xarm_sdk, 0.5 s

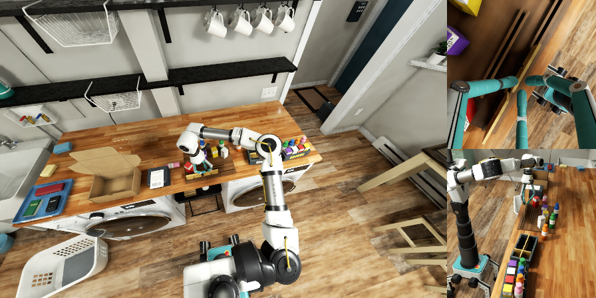R 513 10 1122, 1 -21 -98, -100 -6 1, 13, tips 0 -13 200, 11 7 200, -11 7 199. Camera 59 -17 1936, 59 -10 -80, -18 -98 0
arm.set_servo_cartesian([513.2, 10.2, 1122.4, 179.7, -11.9, -86.6])
arm.set_gripper_position(64)
arm.move_thumb(0.0, -12.9, 199.5)
arm.move_index(11.4, 6.5, 199.8)
arm.move_middle(-11.0, 6.9, 199.3)

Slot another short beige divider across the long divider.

arm.set_servo_cartesian([514.5, 8.8, 1093.3, 179.5, -12.3, -86.5])
arm.set_gripper_position(147)
arm.move_thumb(0.0, -21.8, 199.5)
arm.move_index(18.3, 10.5, 199.8)
arm.move_middle(-18.9, 10.9, 199.3)
